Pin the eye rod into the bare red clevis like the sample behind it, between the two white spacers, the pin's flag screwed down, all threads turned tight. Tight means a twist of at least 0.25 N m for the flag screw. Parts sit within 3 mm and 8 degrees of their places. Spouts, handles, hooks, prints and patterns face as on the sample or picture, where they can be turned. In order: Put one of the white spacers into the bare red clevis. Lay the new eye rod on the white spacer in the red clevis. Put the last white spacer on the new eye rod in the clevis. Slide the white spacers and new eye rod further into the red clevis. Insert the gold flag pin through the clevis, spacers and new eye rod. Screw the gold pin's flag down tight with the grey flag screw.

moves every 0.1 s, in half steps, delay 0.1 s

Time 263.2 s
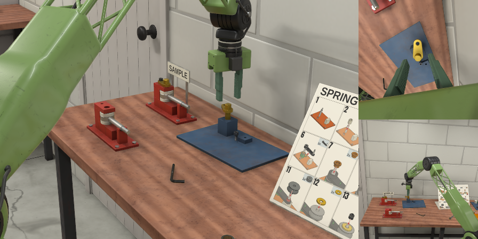C522 R531645646500600500592500540046e483518563

R500538498
R498528498
R498514498
hold
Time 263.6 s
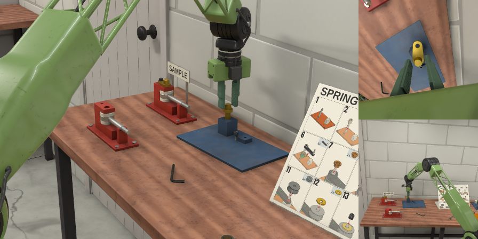C522 R531651646500600500592500539030e484521564

R500500500
hold
R500500500500500500479
hold
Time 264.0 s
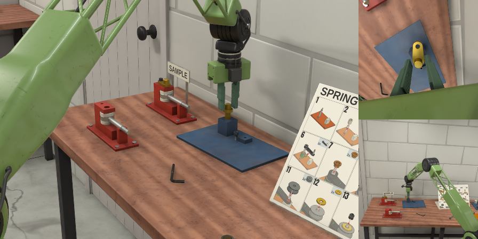C522 R531652646500600500592500539030e484521565

hold
hold
hold
hold
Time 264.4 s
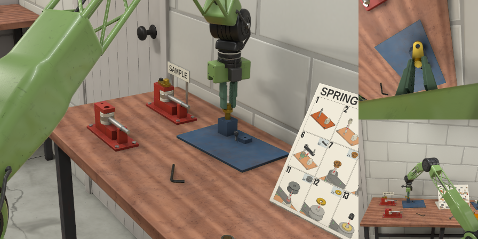C522 R531652645500600500592500539017e484521564

R500496500
R500476500
R500450500
R496424500
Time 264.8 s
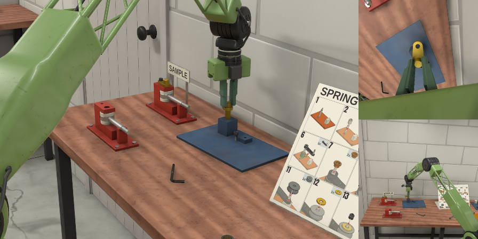C522 R531649645500600500592500539017e484520564

R486414502500498500500
R450432505500494500500
R412462506500490500500
R392480507500488500500
